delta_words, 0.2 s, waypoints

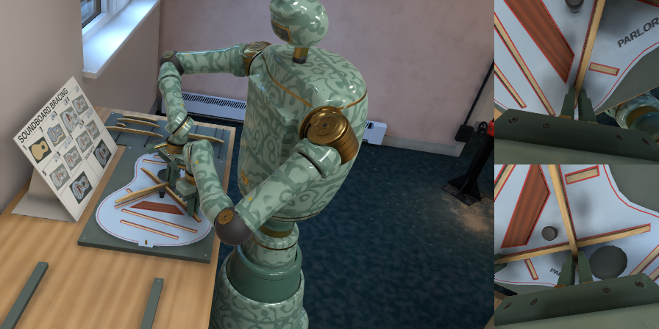R -118 899 1209, -7 100 -5, -68 -1 74, 8. L -32 907 1081, 0 100 0, 74 0 67, 8. Base. Camera 940, 8 55 83, 99 -15 0

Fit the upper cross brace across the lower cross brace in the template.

R right 2 down 1 away 1 tipright 1 close 8 L away 1 tipaway 0 close 8 B500500500
